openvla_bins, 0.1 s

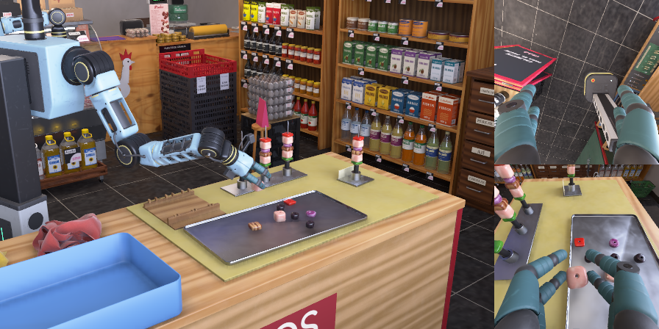R 39 41 1730, 63 46 63, 57 28 -77, 25, tips 19 -21 131, 19 21 131, -19 23 132, -19 -22 131. L -754 -380 2353, 0 94 34, 84 19 -52, 112, tips 19 66 131, 19 -66 131, -19 -66 131, -19 66 131. Base. Camera 751, 0 -94 -34

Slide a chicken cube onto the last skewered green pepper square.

125 112 136 128 130 129 59 128 128 128 128 128 128 128 127 128 128 128 128 128 128 128 128 128 128 255 128 128 128 128 128 128 128 128 128 128 128 128 128 128 128
